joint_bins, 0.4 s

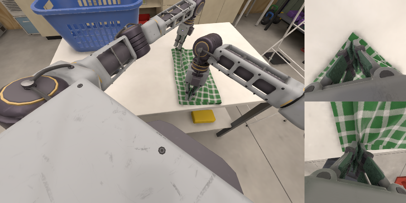R joints 78 6 -85 86 -93 99 62, 456 109 54, -18 -8 -98, 31 -95 2, 2. L joints 75 21 -55 37 48 -98 103, 769 358 56, -2 17 -98, 100 7 -1, 2. Torso joints 281. Camera 83 44 532, 42 32 -85, 61 -79 0

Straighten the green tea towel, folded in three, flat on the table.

125 124 123 125 124 124 130 2 124 128 128 126 127 131 126 0 128
